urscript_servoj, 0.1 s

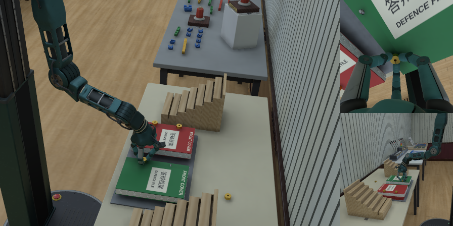R joints 16 0 80 34 -55 121, 419 -47 817, 0 0 -100, -87 -49 0, 16, tips 0 -19 151, 13 7 151, -14 8 150. Torso joints 832. Base. Camera 656 -1265 1900, -10 82 -57, 99 16 6
servoj([0.2816, 0.0081, 1.3947, 0.5902, -0.9618, 2.1143])
rq_move(227)
set_thumb([0.000, -0.019, 0.151])
set_index([0.013, 0.007, 0.151])
set_middle([-0.014, 0.008, 0.150])
set_torso([0.832])
set_base([0.000, 0.000, 0.0000])

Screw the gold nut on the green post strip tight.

servoj([0.2731, 0.0149, 1.3872, 0.5807, -0.9518, 2.1384])
rq_move(252)
set_thumb([0.000, 0.006, 0.136])
set_index([-0.017, -0.008, 0.127])
set_middle([0.017, -0.008, 0.127])
set_base([0.000, 0.000, -0.0002])
